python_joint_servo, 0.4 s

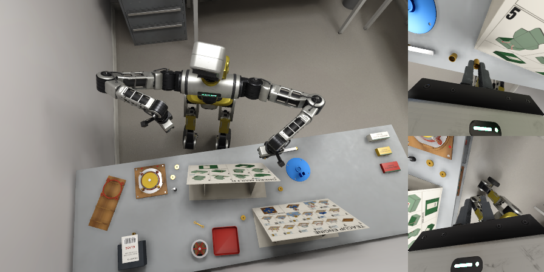R joints 137 58 -108 129 124 -93 114, 292 -200 225, -1 0 -100, -71 -70 0, 22. L joints 115 77 -108 121 97 -93 60, 353 326 122, 1 1 -100, 28 -96 -1, 12. Torso joints 349. Base. Camera 743 21 1329, -36 -2 -93, -10 99 2
right.servo_j([2.396, 1.005, -1.877, 2.259, 2.162, -1.617, 1.994])
right.gripper.move(0.022)
left.servo_j([2.014, 1.344, -1.889, 2.119, 1.700, -1.618, 1.048])
left.gripper.move(0.012)
torso.move(0.349)
base.move(0.000, 0.000, 0.000)

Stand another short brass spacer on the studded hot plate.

right.servo_j([2.398, 1.005, -1.875, 2.256, 2.165, -1.620, 1.992])
left.servo_j([2.029, 1.048, -1.895, 2.279, 1.787, -1.489, 1.460])
left.gripper.move(0.000)
torso.move(0.348)
